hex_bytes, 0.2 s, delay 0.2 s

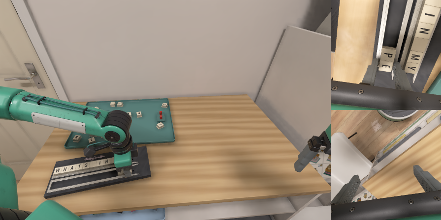R 361 325 187, 0 100 0, -91 0 42, 110. L -136 517 326, 0 100 0, -22 0 98, 32. Base. Head 25 38. Camera 556, 0 61 79, 100 0 0

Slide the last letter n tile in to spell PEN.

80080080080080080000080480E771800800800A38800800800800800
